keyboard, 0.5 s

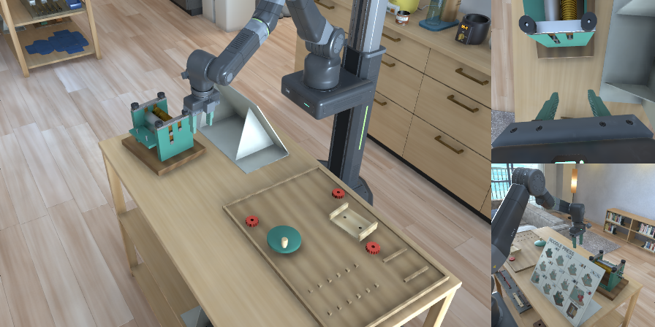R -142 873 1281, -8 99 7, 71 1 70, 57. Base. Camera 1073, 0 63 78, 100 0 0

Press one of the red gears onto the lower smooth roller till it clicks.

> d117 f23 s76 i2 q30 j3
